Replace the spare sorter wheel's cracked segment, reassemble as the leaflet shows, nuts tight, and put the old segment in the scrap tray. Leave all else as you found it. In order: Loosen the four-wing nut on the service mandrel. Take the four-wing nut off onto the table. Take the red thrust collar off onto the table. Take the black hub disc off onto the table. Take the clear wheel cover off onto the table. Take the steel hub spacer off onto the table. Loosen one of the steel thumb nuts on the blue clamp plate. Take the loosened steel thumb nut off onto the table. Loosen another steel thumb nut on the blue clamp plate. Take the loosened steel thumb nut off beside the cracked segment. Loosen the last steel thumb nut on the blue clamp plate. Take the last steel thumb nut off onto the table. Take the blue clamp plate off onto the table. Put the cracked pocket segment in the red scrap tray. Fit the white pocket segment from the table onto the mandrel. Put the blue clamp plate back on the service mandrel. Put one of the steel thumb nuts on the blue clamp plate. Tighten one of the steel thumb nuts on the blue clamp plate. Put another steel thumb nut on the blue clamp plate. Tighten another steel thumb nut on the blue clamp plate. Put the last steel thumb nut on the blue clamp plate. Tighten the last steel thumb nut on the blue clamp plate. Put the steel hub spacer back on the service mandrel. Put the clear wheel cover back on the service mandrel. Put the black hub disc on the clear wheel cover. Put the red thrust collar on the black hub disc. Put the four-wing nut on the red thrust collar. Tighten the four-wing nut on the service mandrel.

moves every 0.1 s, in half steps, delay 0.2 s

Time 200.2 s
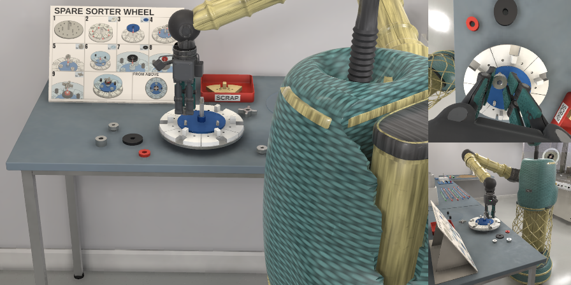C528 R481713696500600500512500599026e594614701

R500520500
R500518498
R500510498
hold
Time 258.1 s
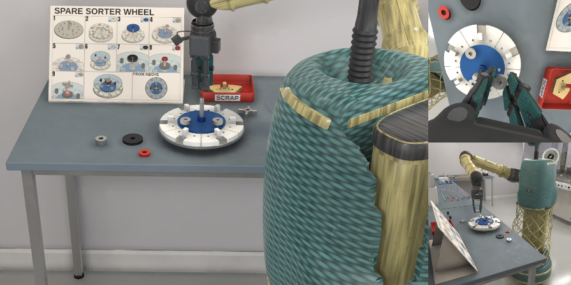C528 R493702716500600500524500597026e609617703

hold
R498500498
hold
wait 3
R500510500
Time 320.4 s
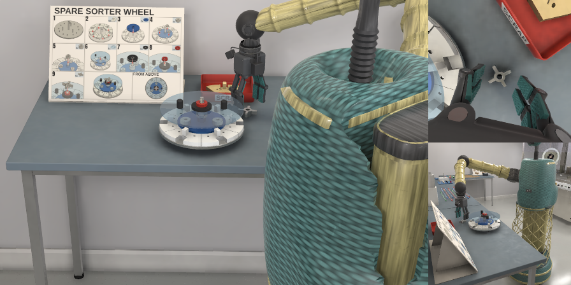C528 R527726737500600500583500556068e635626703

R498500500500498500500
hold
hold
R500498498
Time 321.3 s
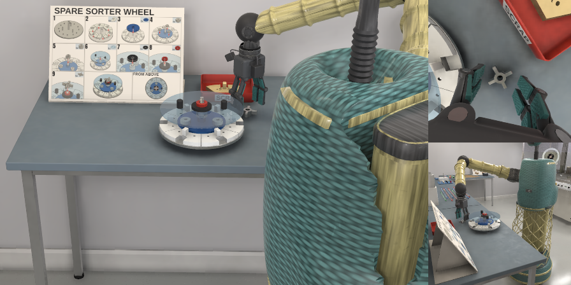C528 R527727736500600500583500556067e634627703

R502532500
R500528500
R500518498
hold
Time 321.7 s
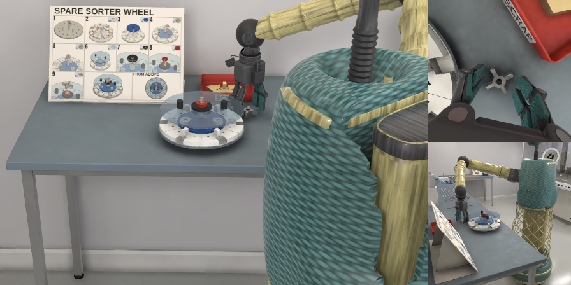C528 R528732737500600500583500556067e633629704

hold
R498498498500500500460
R498498500500500500460
R498498500500500500460
R500498498500500500460
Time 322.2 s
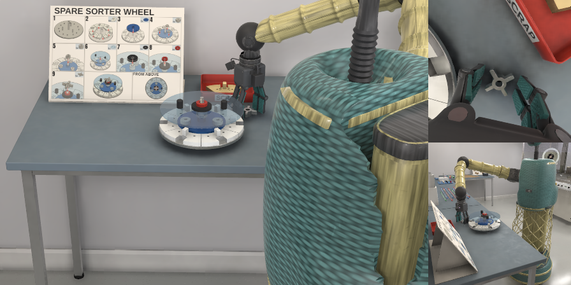C528 R528734737500600500583500556068e633629704

R500500498500500500490
R500500498500500500490
R500500500500500500490
hold
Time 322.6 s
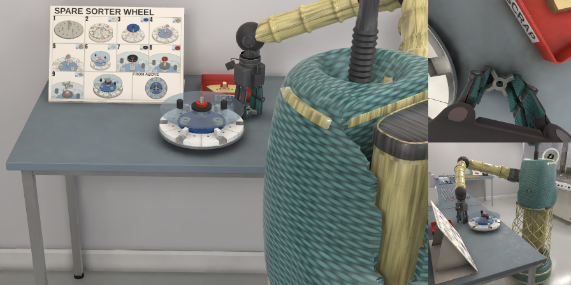C528 R528734737500600500583500556045e633629704

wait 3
R498484498
R498466498500498500500e506492497
R498438500500488500500e513484493
R500414500500480500500e517476489
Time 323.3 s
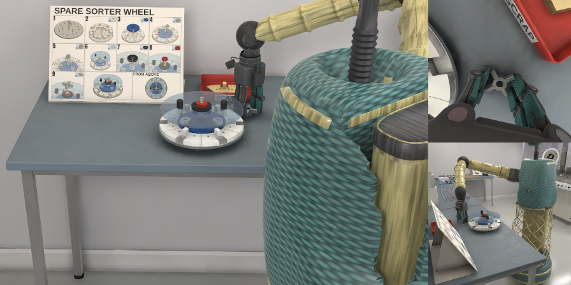C528 R528732737500600500583500556045e633629704

R498400498500476500500e515468487
R495398494500474500500e511468487
R480404480500470498500e497466490
R463416465500466498500e483466493
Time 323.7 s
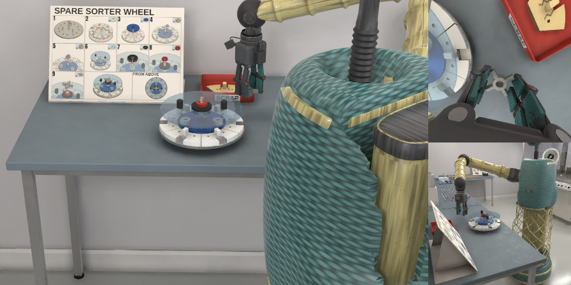C528 R528714736499600500573500568045e637624701

R444440447500466498500e464470499
R433464434500470500500e452476502
R428486428498472500500e444478503
R426496428498474500500e439486505
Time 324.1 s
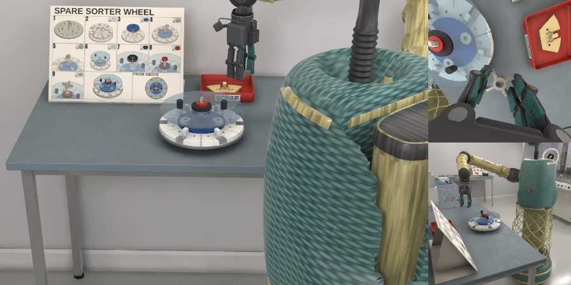C528 R519698728500600501555500584045e634617700

R426498428500474500500e437488505
R428500428500474500500e435492505
R433498432500476502500
R445502443498480502500
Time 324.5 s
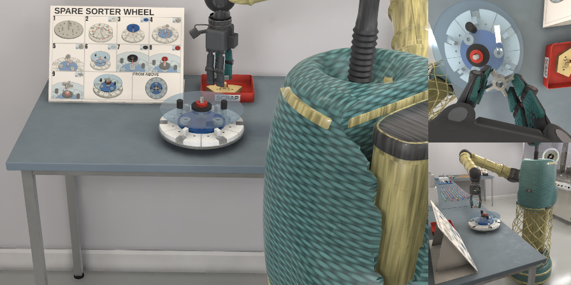C528 R503697712501600501537499593045e621613701

R463512465498486502500
R483524485500490500500
R496522496500494500500
R500512498
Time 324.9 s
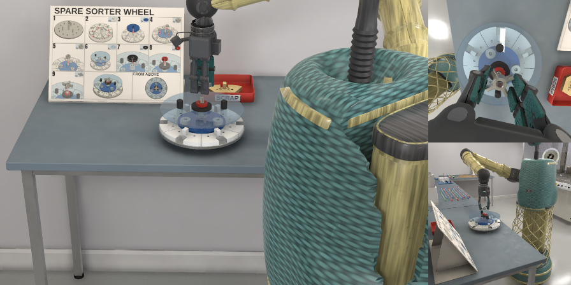C528 R493699702500600500524500597045e609612701

hold
R500500500
hold
R502500500
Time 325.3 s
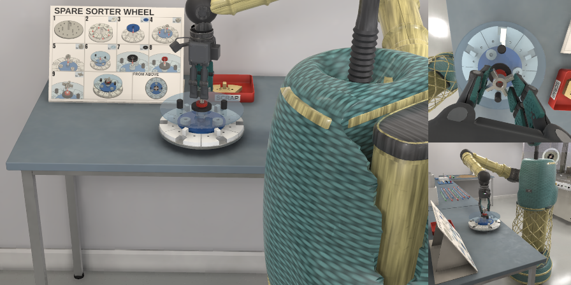C528 R493702702500600500523500597045e608613701

hold
hold
hold
R500504498
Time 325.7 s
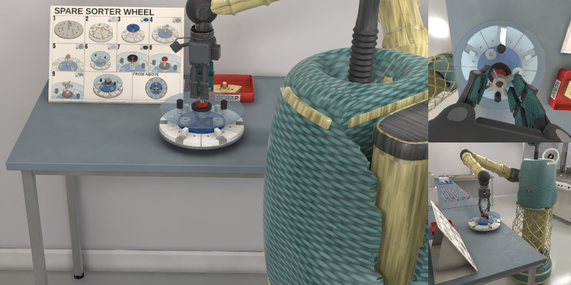C528 R493702702500600500523500597045e608613702

R502508498
R502512498
R502514500
R500516500
R500514500
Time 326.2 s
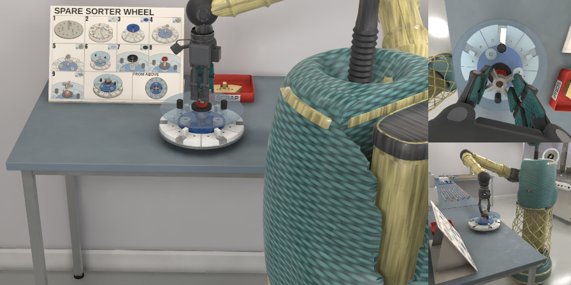C528 R493704702500600500523500597045e608614702

hold
hold
R500506498500524500500e500502500
R500506498502552500500
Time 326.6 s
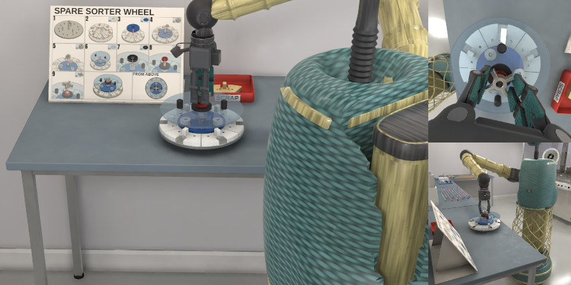C528 R493706702500600500523500597045e608615702

R500506498502578500500e494488496
R502506498502596500500
R502506500502604500500
R502506500502604500500e489472487
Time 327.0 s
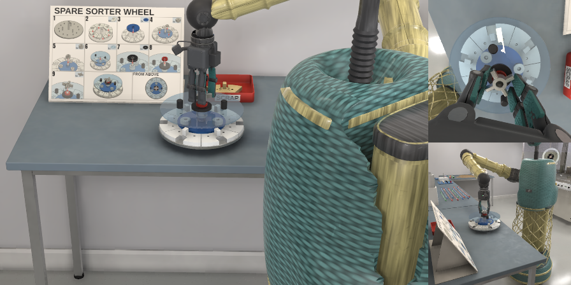C528 R493706702500600500554500584045e608613701

R502506500502604498500
R502506500502608498500e485466485
R502506500502610498500
R502506500502610498500e481466482
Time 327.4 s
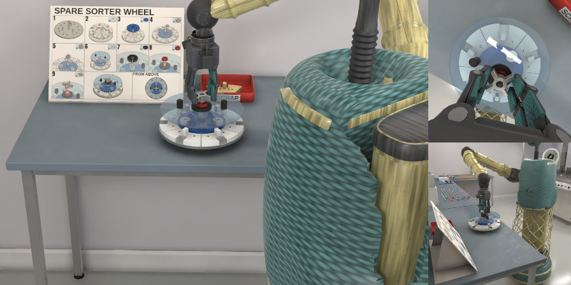C528 R493706702499600499597501523045e605607699

R502506500502610498500
R502506500502610498500e478462478
R504506500502610498500
R504506500502612498500e472458474
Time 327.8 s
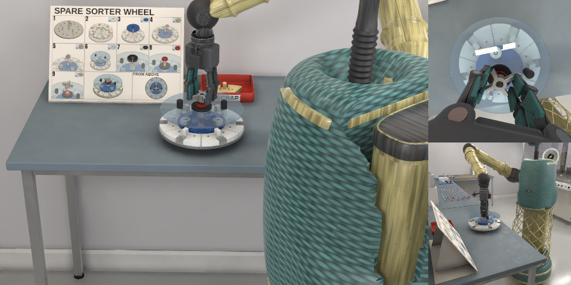C528 R493706702499600499583501445045e602599695

R504506500500610498500
R504506500500612498500e464454469
R504506498500614498500
R504506498500616498500e459452460
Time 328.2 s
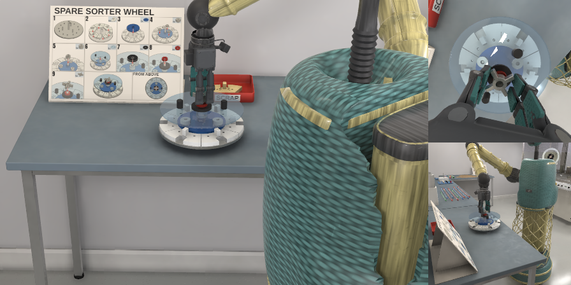C528 R493706702499600500517500401045e598591690

R504504498500618498500
R504504498500620498500e450452452
R504504498500620498500
R504502498500622498500e441454443
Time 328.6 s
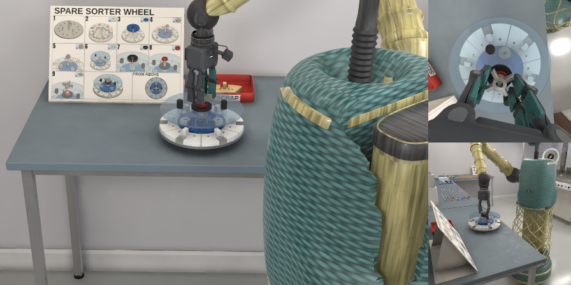C528 R493706702499600500436499423045e589580681

R504502498500622498500
R504502498500620498500
R504500498500622498500e433466436
R504500498500610498500
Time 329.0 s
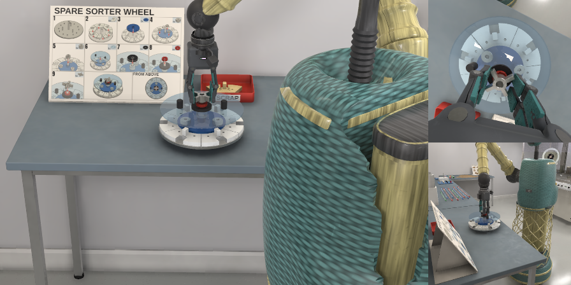C528 R493706702499600500400499501045e578570669

R504500498500584498500
R504500498500552500500
R504500498500524500500
hold
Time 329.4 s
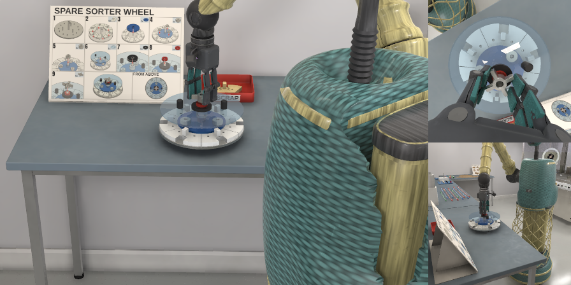C528 R493706702500600500429499570045e565564657

hold
R504500498500502498522
hold
hold
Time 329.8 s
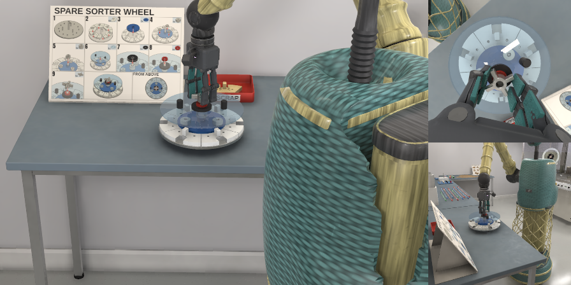C528 R493706702500600500437499577045e563563655

R500498500500500500500
R498500500500496500500
R496500498500476500500
R498500498498450500500e531512533
